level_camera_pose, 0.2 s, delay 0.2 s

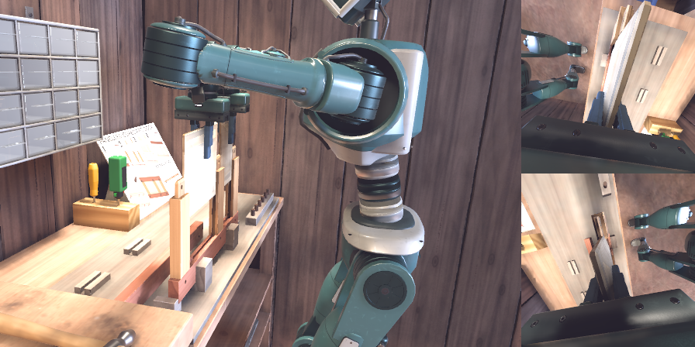R -83 196 1141, 0 100 0, 98 0 -21, 16. L -123 197 951, -1 100 0, -98 -1 21, 16. Base. Camera 1279, 1 24 97, 100 -5 0
R479549535500600500598500479016 L469549488499600500402499521016 B500500500

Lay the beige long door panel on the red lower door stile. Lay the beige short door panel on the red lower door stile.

R479568535500600500598500479001 L469567488499600500402499521000
